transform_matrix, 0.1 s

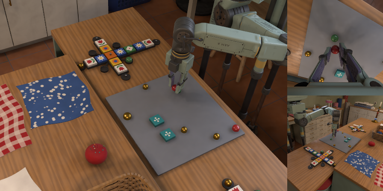R 613 50 66, 0 0 -100, -14 99 0, 24. Camera 1445 625 1054, -52 -45 -73, -70 72 5
matrix: -0.990 -0.139 -0.001 0.613 -0.139 0.990 0.002 0.050 0.001 0.002 -1.000 0.066; gripper: 0.024

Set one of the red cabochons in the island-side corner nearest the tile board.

matrix: -0.993 -0.122 -0.002 0.629 -0.122 0.993 0.001 -0.001 0.001 0.001 -1.000 0.070; gripper: 0.000
